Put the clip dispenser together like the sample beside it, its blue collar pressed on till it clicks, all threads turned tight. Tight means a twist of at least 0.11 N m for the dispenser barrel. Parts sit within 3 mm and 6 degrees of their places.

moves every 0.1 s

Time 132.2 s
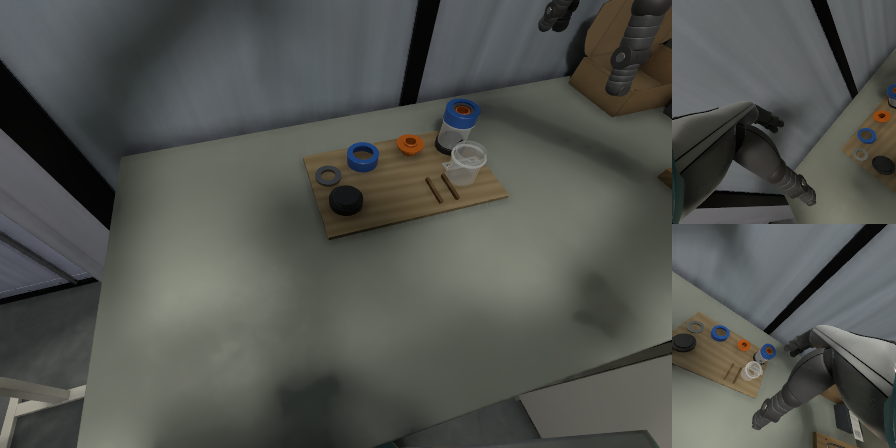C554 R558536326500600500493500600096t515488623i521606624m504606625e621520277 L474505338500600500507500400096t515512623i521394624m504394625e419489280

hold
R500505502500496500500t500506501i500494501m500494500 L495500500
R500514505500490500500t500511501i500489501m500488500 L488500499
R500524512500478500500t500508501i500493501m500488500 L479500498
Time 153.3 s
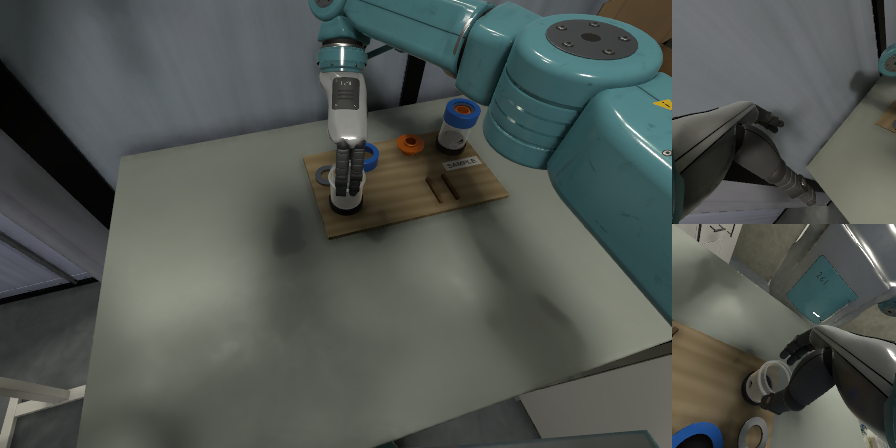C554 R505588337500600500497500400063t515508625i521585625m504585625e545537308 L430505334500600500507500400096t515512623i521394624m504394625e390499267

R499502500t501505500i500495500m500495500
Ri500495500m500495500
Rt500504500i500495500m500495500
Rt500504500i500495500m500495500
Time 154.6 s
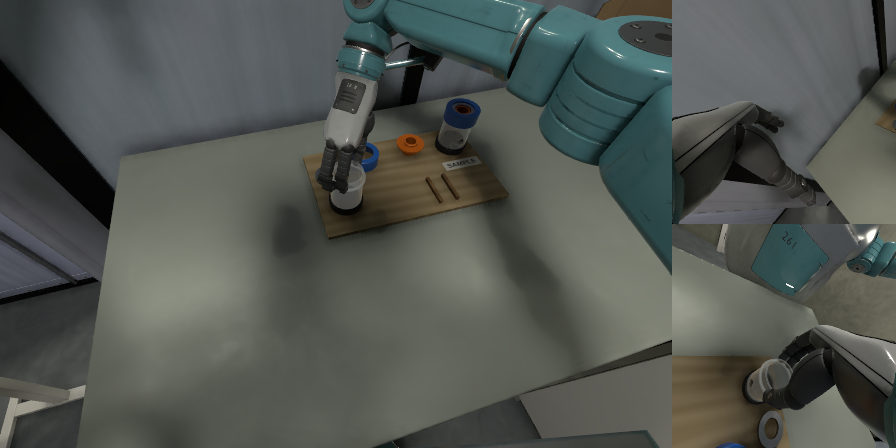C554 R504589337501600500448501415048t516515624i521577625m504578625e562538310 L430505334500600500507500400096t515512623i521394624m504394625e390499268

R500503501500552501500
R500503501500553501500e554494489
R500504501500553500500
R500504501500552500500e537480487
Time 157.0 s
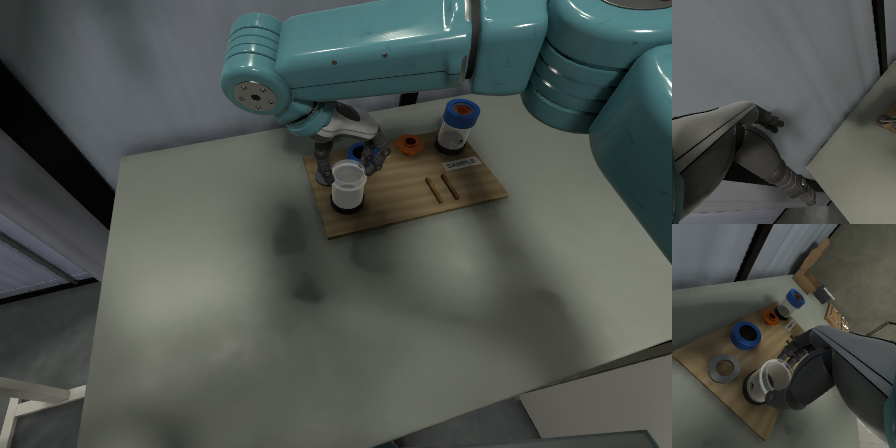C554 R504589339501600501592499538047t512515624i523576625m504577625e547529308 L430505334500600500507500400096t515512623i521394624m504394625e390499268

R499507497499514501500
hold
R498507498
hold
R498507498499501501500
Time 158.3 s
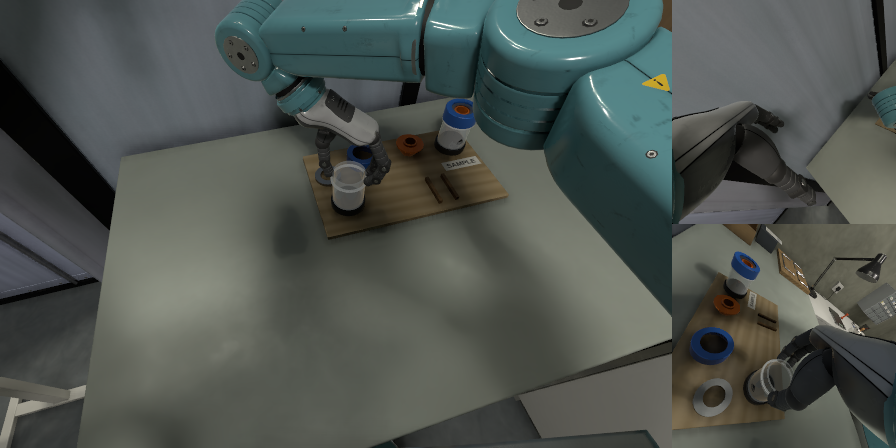C554 R505589338501600500597499476047t509516624i523576625m504578624e537530306 L430505334500600500507500400096t515512623i521394624m504394625e390499268

hold
R499504499t506515498i498490498m500493499
R501501498t502506500i499496500m500497500
R502500499t499500500i500501500m500501500
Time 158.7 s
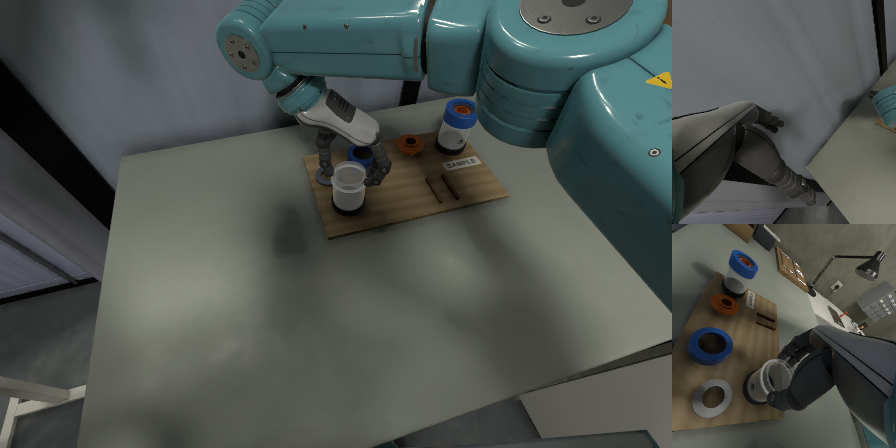C554 R505589338501600500597499475048t510515624i523576625m503578624e539530306 L430505334500600500507500400096t515512623i521394624m504394625e390499267

R501499499t499499500m500502500
R500498499t499499500i500502500m500503500
R500496500t500499500i500502500m500503500e499494499
R500491500t500495500i500506500m500505500e499489498
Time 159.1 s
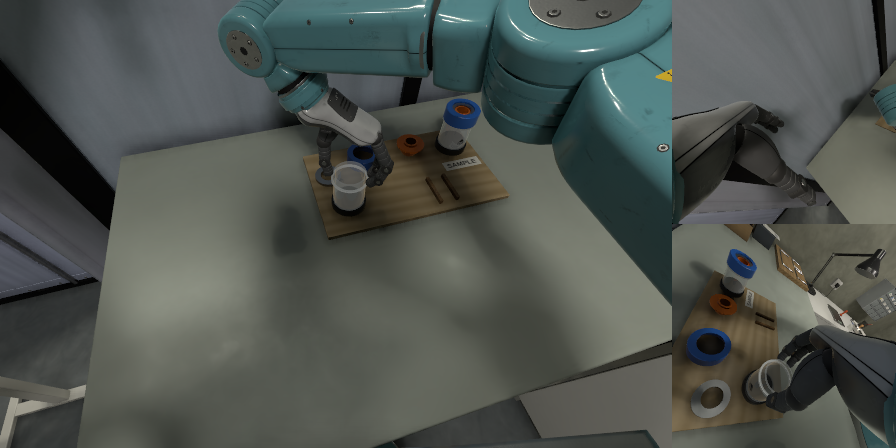C554 R505588338500600500597500475053t509512624i523579625m503581625e539529306 L430505334500600500507500400096t515512623i521394624m504394625e390499267

R500487500t503490500i499511500m501510501e499487498
R500486500t505491500m501507501e499488498
R500487500t505495500i498505500e499489498
R500491500t503499500e499492498
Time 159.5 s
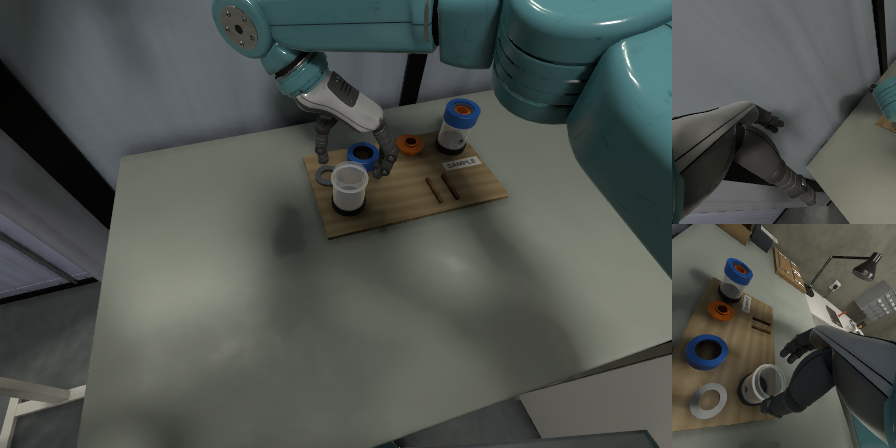C554 R505583338500600500597500475071t513504624i522589625m504589625e539523305 L430505334500600500507500400096t515512623i521394624m504394625e390499267

hold
Rt501501500
hold
hold
Rt500498500i499503500m500495499
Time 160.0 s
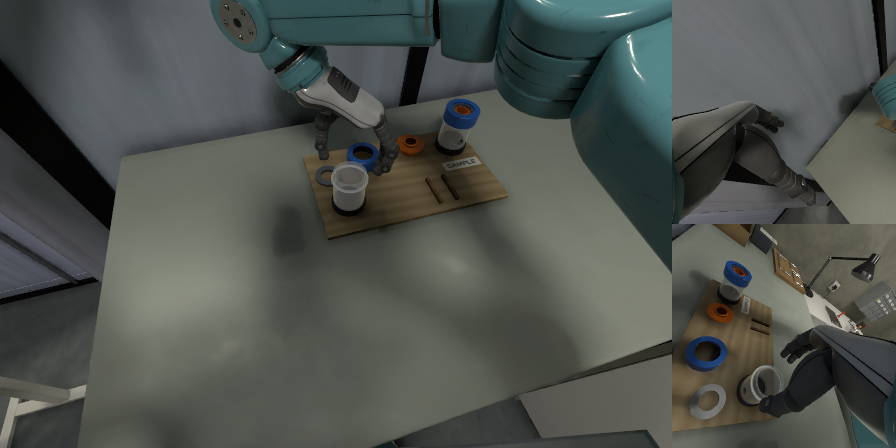C554 R506582338500600500597500475070t515504624i521589625m504589626e539523305 L430505334500600500507500400096t515512623i521394624m504394625e390499267

Rt500493501i497508501m500478490
Rt501488500i496513499m501462473
Rt500487499i495513498m502462459
Rt501490498i498508498m500477462
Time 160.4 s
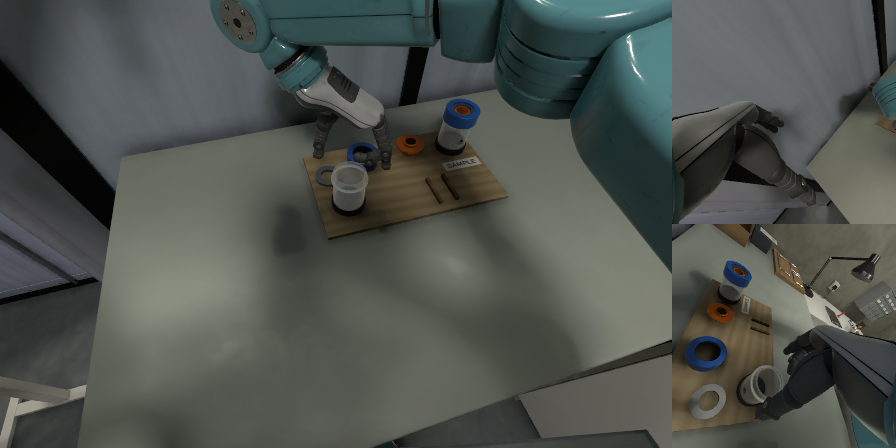C554 R506582338500600500597500475069t515493624i518601625m505552599e539523305 L430505334500600500507500400096t515512623i521394624m504394625e390499267

Rt500495499i497504499
Rm501498490
Ri499500500m501500496
Rt500503501i500498501
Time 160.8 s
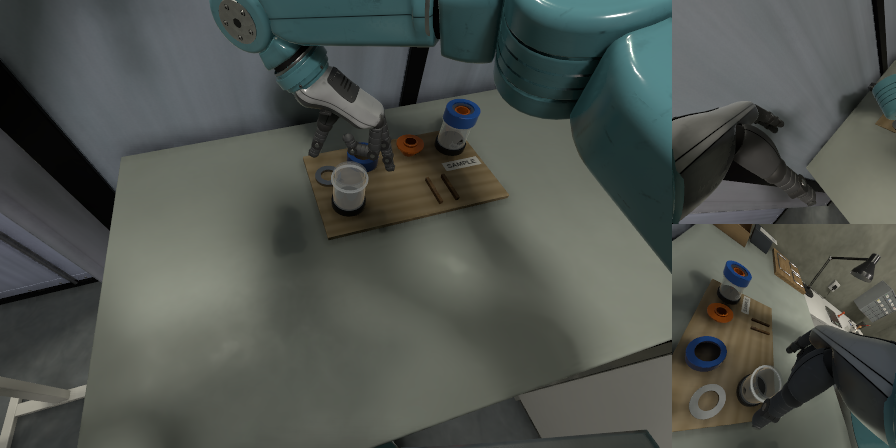C554 R506582338500600500597500475071t515488623i515605624m506543576e539523305 L430505334500600500507500400096t515512623i521394624m504394625e390499267

R502499502500497500500t500508501i500493501
R505498505500494500500t500511501i500489501
R509498509500490500500t500512500i500488500e512501503
R512500512500486500500t500510497i500487492e515504505
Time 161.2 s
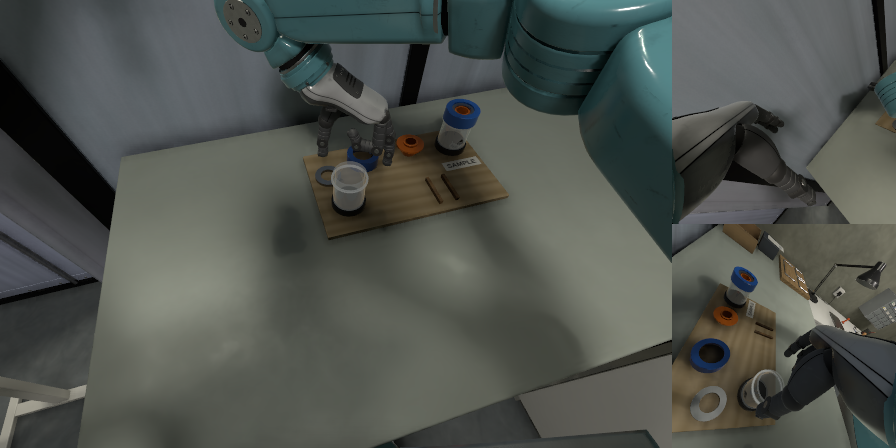C554 R507581340500600500598500483055t515499624i515594625m506544575e541522306 L430505334500600500507500400096t515512623i521394624m504394625e390499267

R516504517500480500500t500511491i500487485e522503505
R519506521500475500500t501513483i501488484
R521508522500473500500i501491490
R522509522500473500500t500509490i500497496
